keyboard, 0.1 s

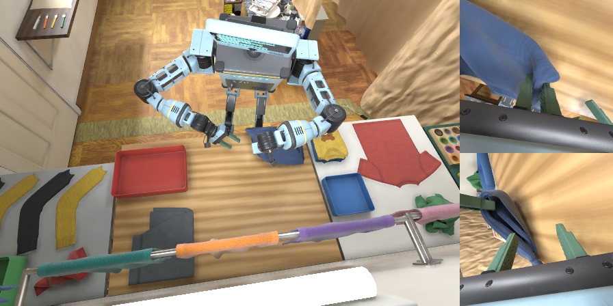R 40 998 537, 81 55 -22, -58 81 -9, 62. L 183 960 477, 9 96 28, -98 13 -15, 13. Base. Camera 1835, 2 90 43, 100 -2 0

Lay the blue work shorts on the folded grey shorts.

R> d7 f1 w1 e1 z7 L> x7
